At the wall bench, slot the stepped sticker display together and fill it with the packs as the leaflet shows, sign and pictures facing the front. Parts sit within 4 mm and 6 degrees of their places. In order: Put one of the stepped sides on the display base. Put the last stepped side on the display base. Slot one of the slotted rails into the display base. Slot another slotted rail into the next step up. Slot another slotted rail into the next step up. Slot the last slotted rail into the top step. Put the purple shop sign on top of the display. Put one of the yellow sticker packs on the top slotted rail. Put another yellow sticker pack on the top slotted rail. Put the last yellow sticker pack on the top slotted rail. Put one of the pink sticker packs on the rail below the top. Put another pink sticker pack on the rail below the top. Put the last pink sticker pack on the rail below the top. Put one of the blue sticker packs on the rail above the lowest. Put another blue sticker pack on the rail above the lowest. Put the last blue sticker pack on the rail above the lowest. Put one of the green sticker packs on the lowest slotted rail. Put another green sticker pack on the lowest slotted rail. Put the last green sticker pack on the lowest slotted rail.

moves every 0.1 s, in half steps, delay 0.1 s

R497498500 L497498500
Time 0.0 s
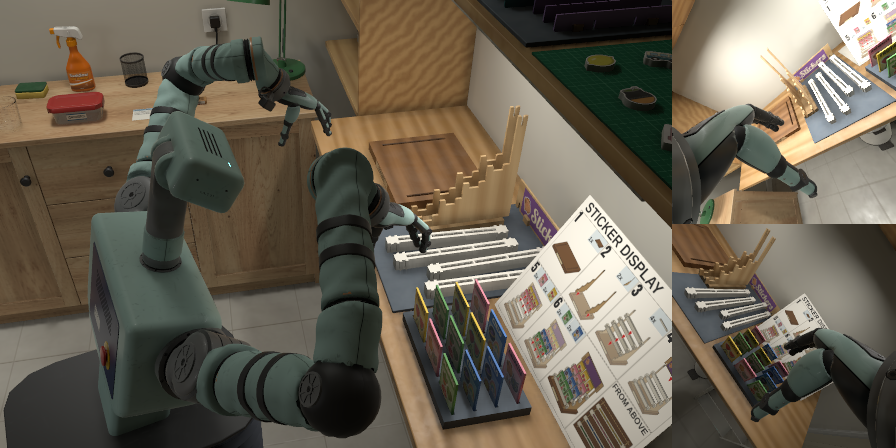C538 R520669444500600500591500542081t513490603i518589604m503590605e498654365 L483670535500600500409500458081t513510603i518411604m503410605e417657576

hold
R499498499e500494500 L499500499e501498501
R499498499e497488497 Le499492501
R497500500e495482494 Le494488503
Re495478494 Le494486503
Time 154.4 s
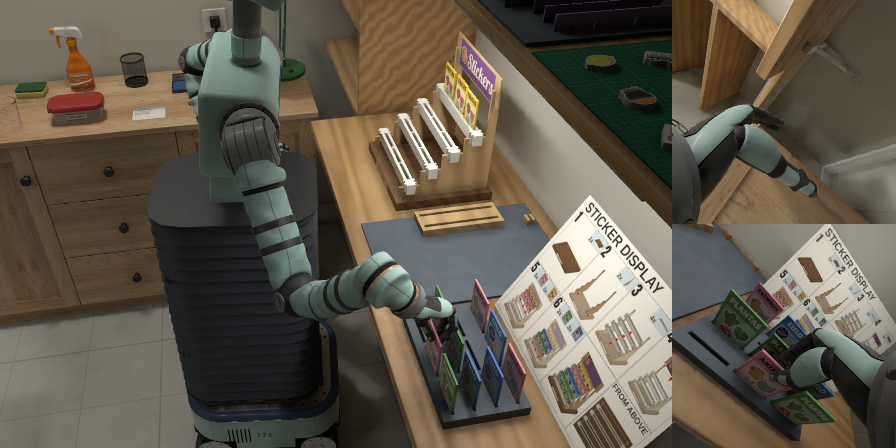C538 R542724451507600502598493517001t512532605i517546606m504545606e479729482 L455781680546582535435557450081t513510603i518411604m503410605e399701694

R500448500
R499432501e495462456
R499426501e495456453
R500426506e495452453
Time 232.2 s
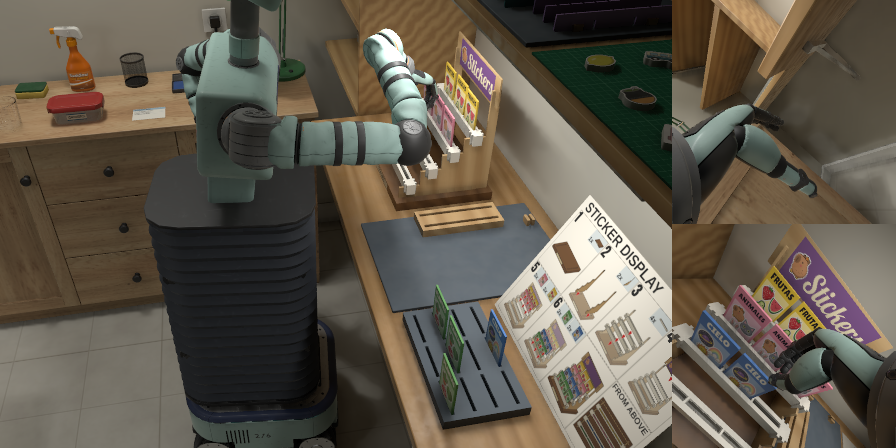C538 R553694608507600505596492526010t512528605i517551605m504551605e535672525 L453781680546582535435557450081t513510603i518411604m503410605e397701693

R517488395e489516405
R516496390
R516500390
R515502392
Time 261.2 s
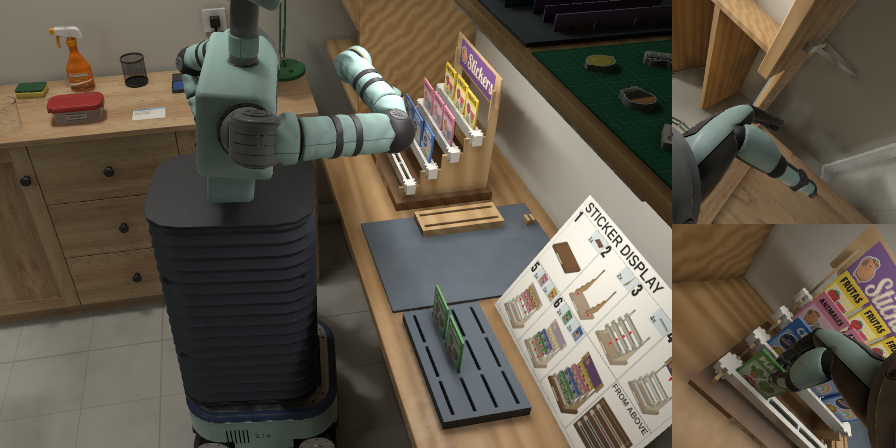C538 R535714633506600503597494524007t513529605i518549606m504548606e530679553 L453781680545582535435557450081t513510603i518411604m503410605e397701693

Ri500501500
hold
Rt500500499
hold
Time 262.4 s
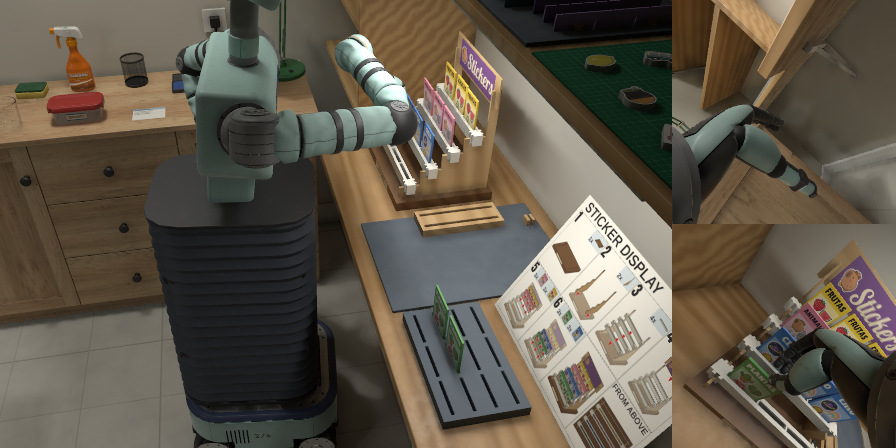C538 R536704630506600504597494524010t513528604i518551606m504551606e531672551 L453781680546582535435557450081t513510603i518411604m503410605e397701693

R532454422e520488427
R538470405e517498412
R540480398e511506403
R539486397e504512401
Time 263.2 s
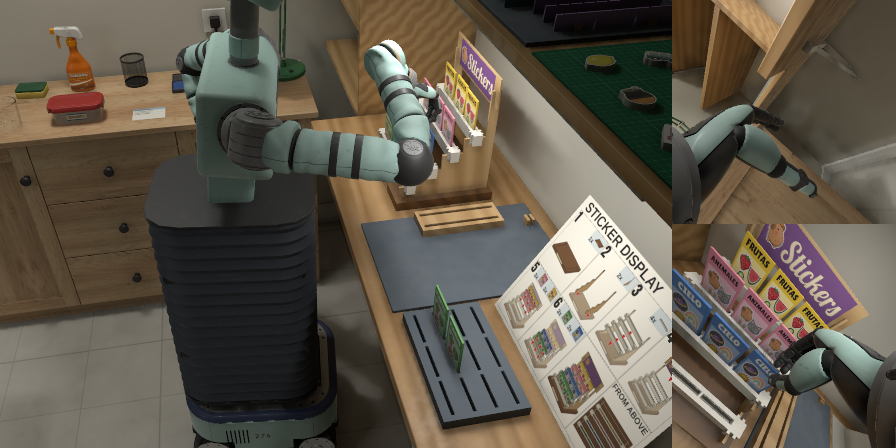C538 R553695589506600504597493524010t513528604i518551606m504551606e533675510 L453781680546582535435557450081t513510603i518411604m503410605e397701693

R528496391499502501500e467520405
R525496391e460520409
R520498392499502499500e453518413
R518500392499504499500e446516417
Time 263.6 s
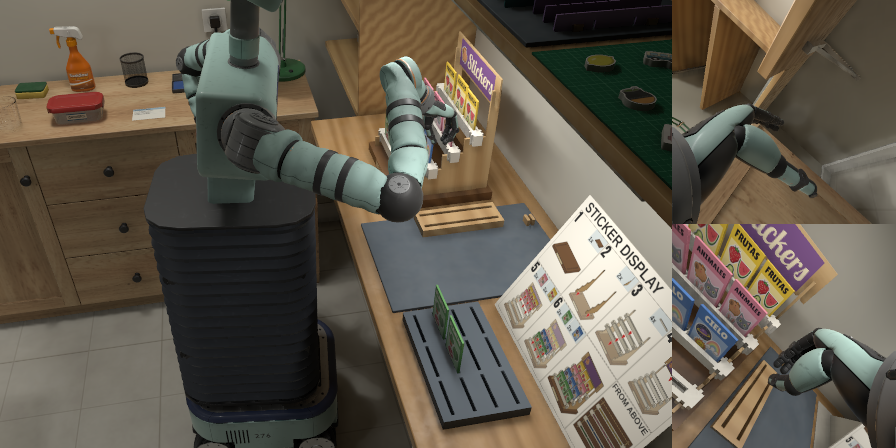C538 R558694568505600504597494523010t513528604i518551606m504551606e527679494 L453781680545582535435557450081t513510603i518411604m503410605e397701693

R515502392e440516422
R512502392497504500500e435514426
R510504393e432512432
R508506393e428512436
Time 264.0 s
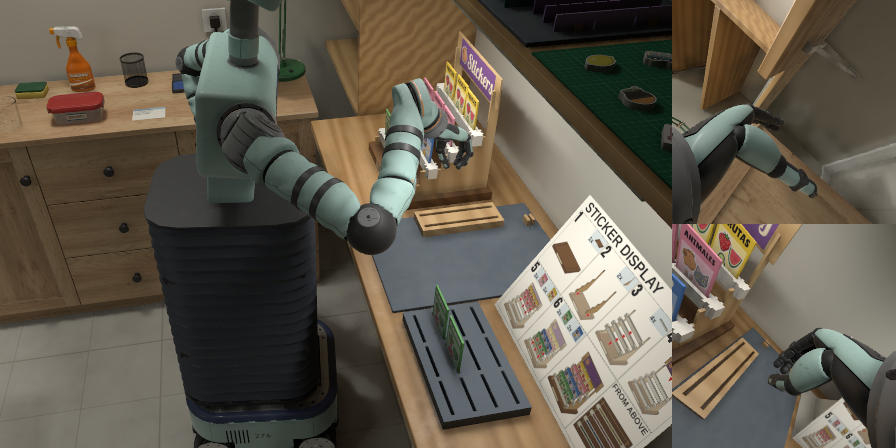C538 R562696541506600503598494521010t513528604i518551606m504551606e510683472 L453781680546582535435557450081t513510603i518411604m503410605e397701693

R503508391499502499500e423510443
R502510393499504499500e423508448
R498512394e423506457
R495514394499502501500e424508464
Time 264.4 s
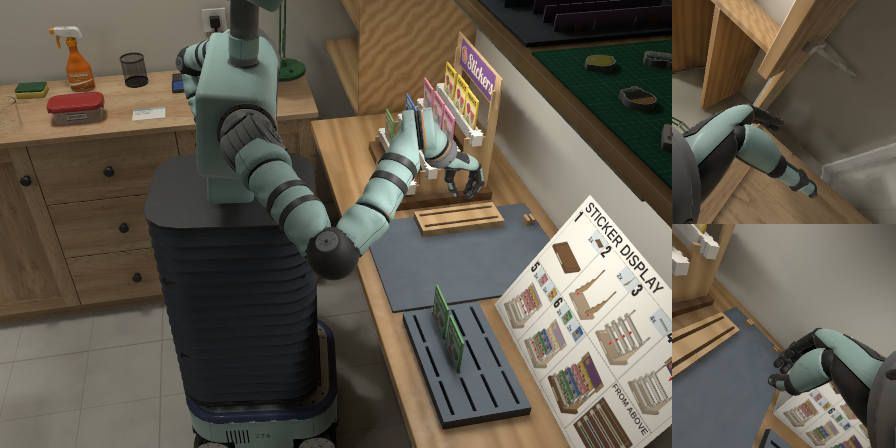C538 R563698520507600503598493520010t513528604i518551606m504551606e497685463 L453781680545582535435557450081t513510603i518411604m503410605e397701693

R492514393499504501500e426508470
R491518395497504500500e429514476
R489518396e437520484
R486518396e442526490
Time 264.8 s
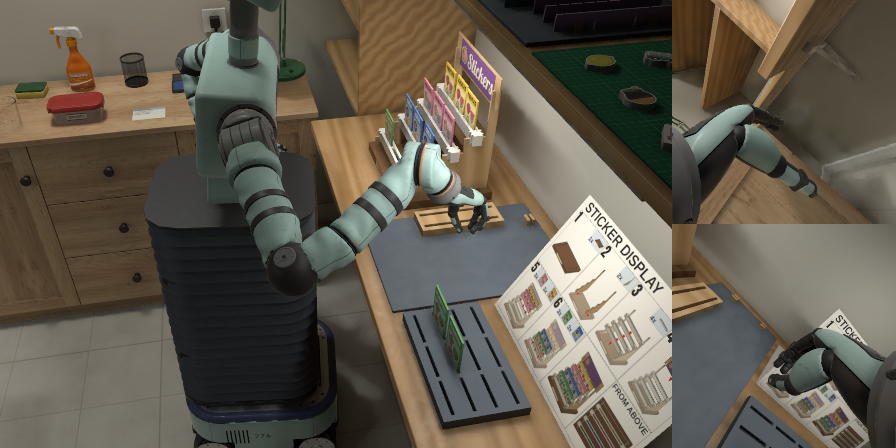C538 R561702493507600502598493518010t513528604i518551606m504551606e477689455 L453781680546582535435557450081t513510603i518411604m503410605e397701693

R482522397e448530496
R479524397499502501500e453530499
R478526398
R476528400
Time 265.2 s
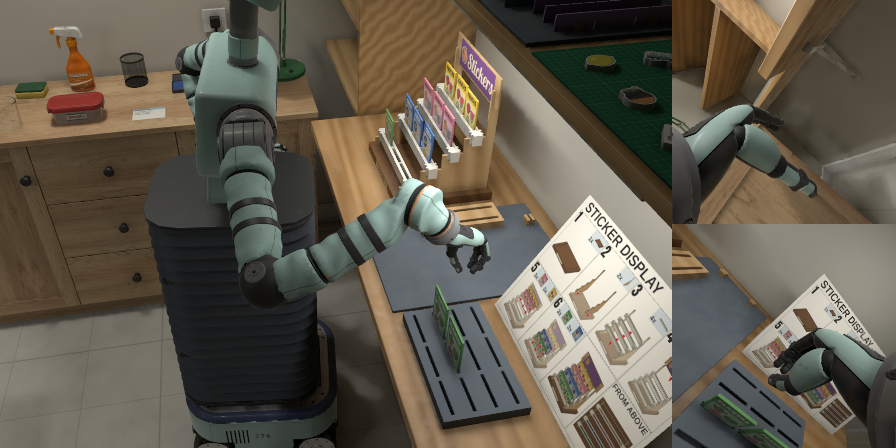C538 R557708470507600502598493518010t513528604i518551606m504551606e466695455 L453781680546582535435557450081t513510603i518411604m503410605e397701693

R476530408
R478534423
R485534448e488530511
R494532478
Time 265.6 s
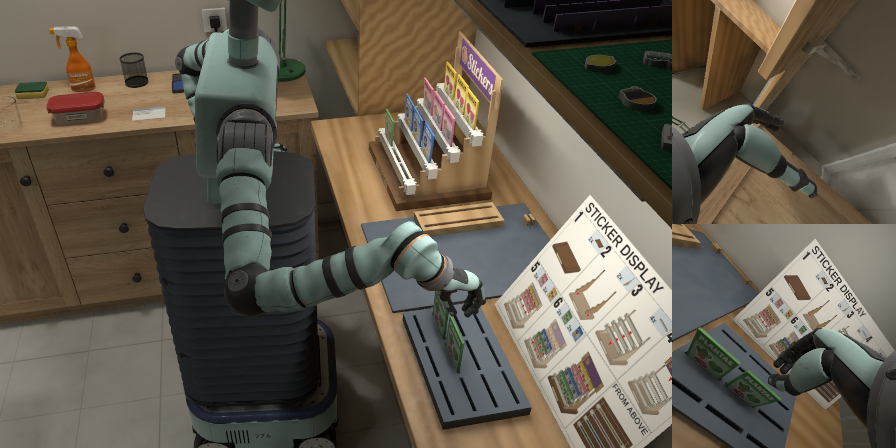C538 R552715453507600502598493518010t513528604i518551606m504551606e461701456 L453781680546582535435557450081t513510603i518411604m503410605e397701693

R500522497
R500508503
hold
R500498503
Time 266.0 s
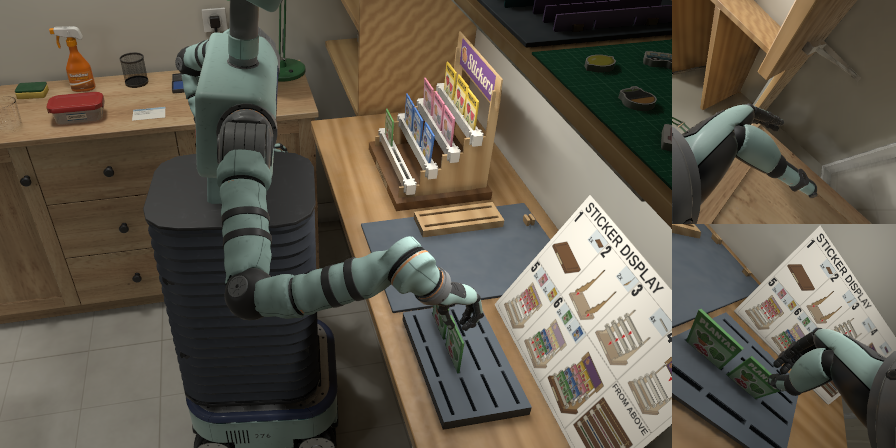C538 R552718452506600502598494517010t513528604i518551606m504551606e461703457 L453781680546582535435557450081t513510603i518411604m503410605e397701693

hold
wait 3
R501496504
R503496506
hold
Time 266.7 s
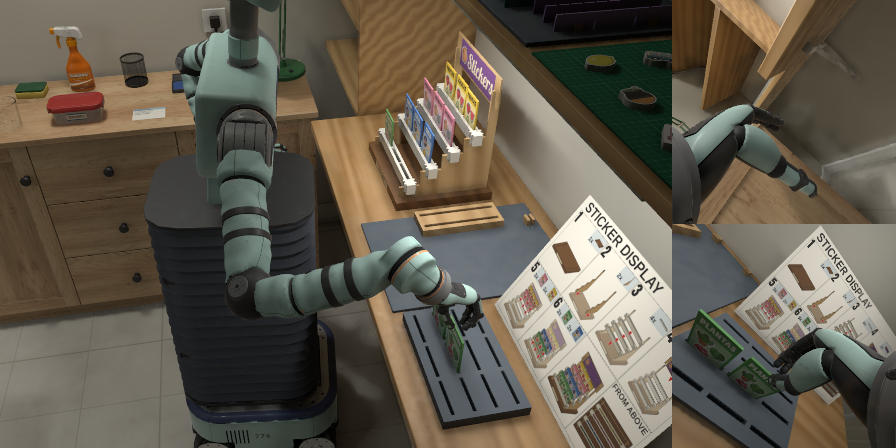C538 R552718452506600502598494517010t513528604i518551606m504551606e461703457 L453781680546582535435557450081t513510603i518411604m503410605e397701693

hold
hold
R499510501t500498500i500502499m500502499
R499522501499500499500
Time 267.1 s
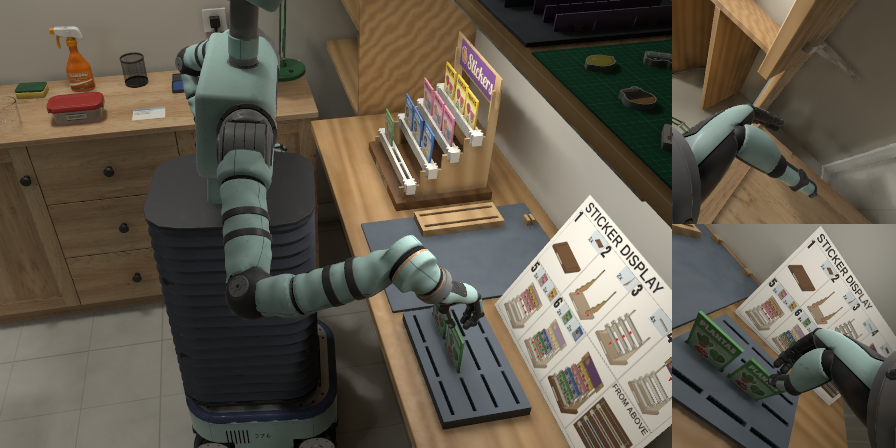C538 R552719453506600502598494517011t513528604i518551606m504551606e461703457 L453781680546582535435557450081t513510603i518411604m503410605e397701693

R499528501m500502500
R499526501
R500514500
hold
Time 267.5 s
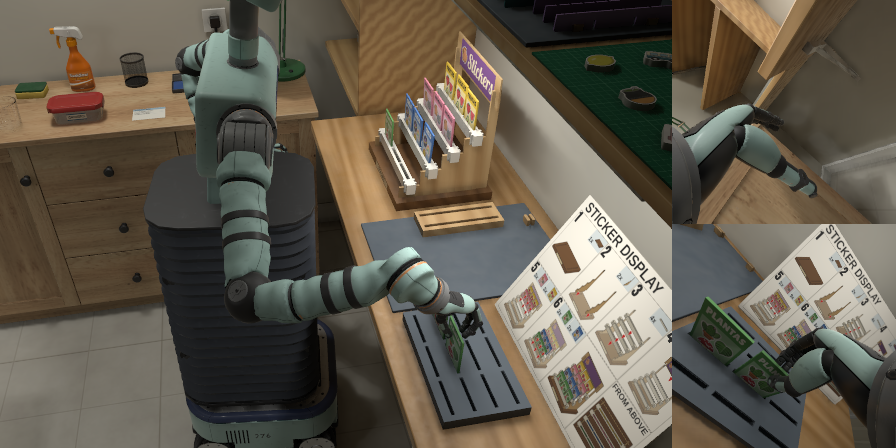C538 R552725453507600501598493517014t513526604i518553605m504553605e460707459 L453781680546582535435557450081t513510603i518411604m503410605e397701693

hold
Rt500502501i501498500m499498500
hold
Rt500503500i500498500m500498500
Rt500505499i500498500m500498500
Rt500505499i500498500m500498500
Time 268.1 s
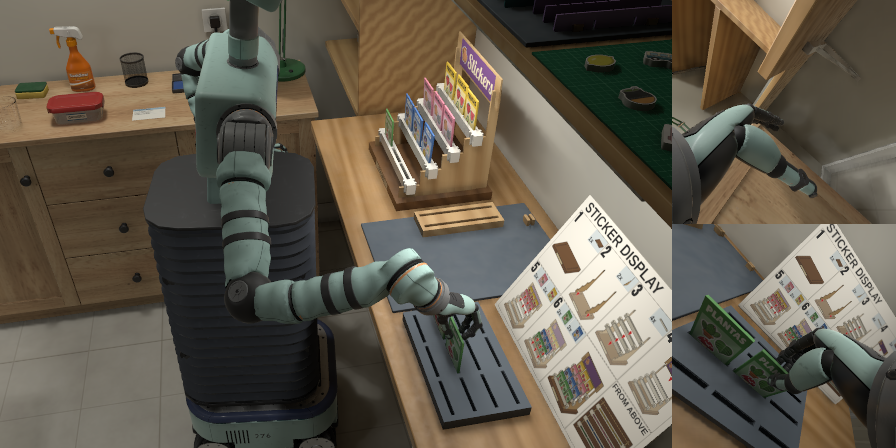C538 R552725453507600501598493517010t513528605i518551605m503551605e460707459 L453781680546582535435557450081t513510603i518411604m503410605e397701693

Rt501504500i500498500m500498500
Rt501504500i500498500m500498500
Ri500498500m500498500
Ri500498500m500497500
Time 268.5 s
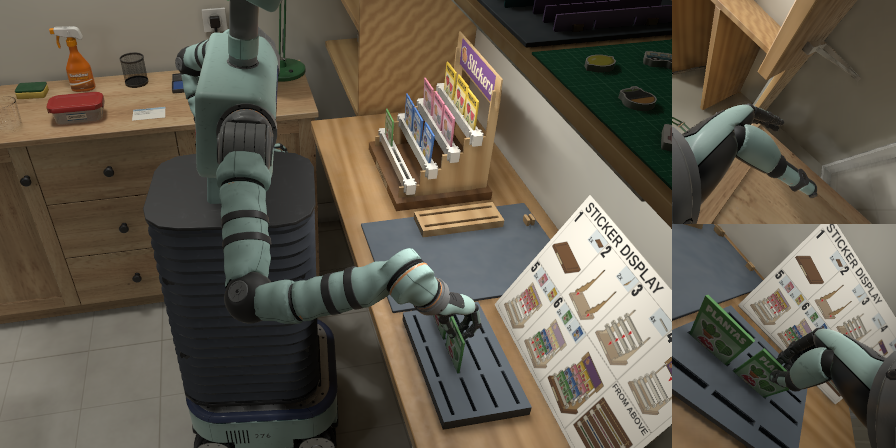C538 R552725453507600501598493517004t513533604i518549605m503549605e460707459 L453781680546582535435557450081t513510603i518411604m503410605e397701693

Rt500503499i499498500
Ri499498500
Rt499503499i499498500m501497500
R500496503m501497499
R500484503i500498500m501496499
R500468500t499504499i500497500m500496498
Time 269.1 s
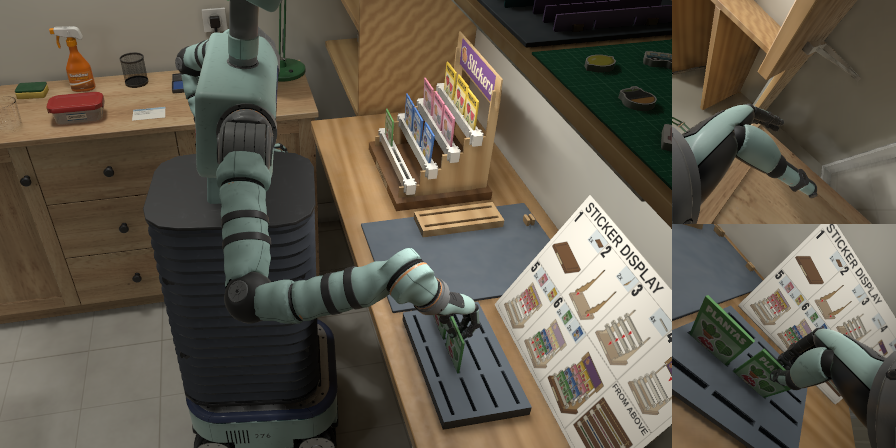C538 R552725453507600501598493517001t513533605i517547606m504547606e460706458 L453781680546582535435557450081t513510603i518411604m503410605e397701693

R500448500i501496499
R499432501
R500424503e509458483
R500422506e511456485
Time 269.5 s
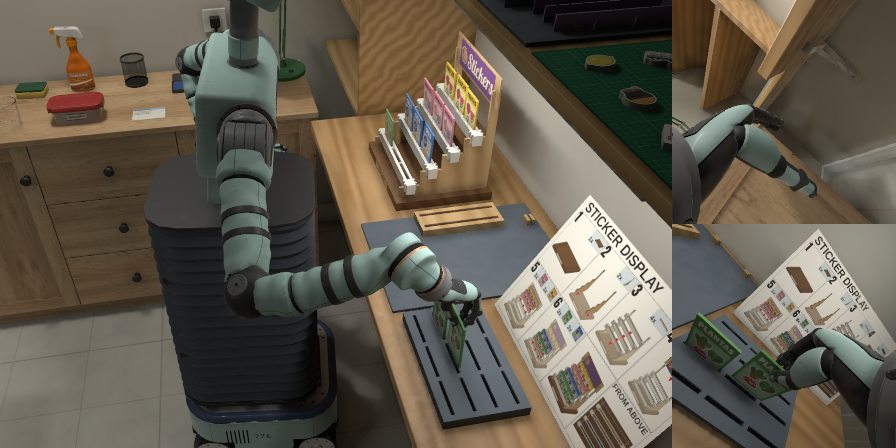C538 R552713452507600501598493517001t513532605i519546606m504546606e461698455 L453781680546582535435557450081t513510603i518411604m503410605e397701693

R501418518e508450485
R500418535
R501430564
R502446588
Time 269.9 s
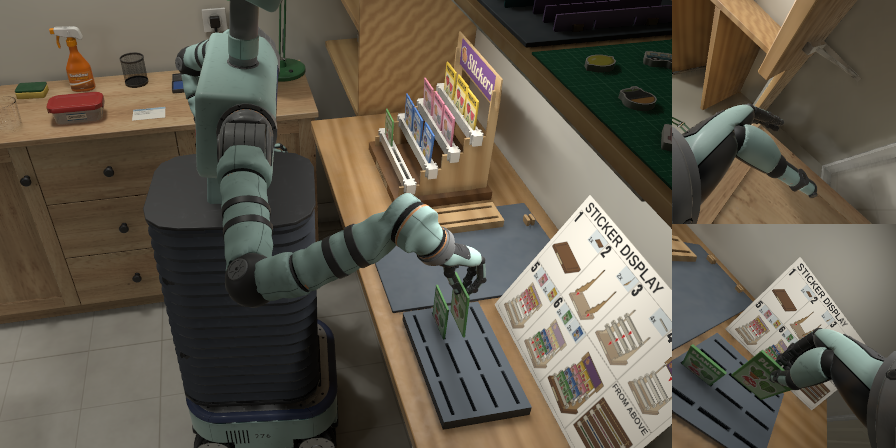C538 R552698456507600501598493517001t513532605i519546606m504546606e463689452 L453781680546582535435557450081t513510603i518411604m503410605e397701693

R503460601501498499500
R504470605e520462498
R502476606503498500500e524458500
R504478608e524448500
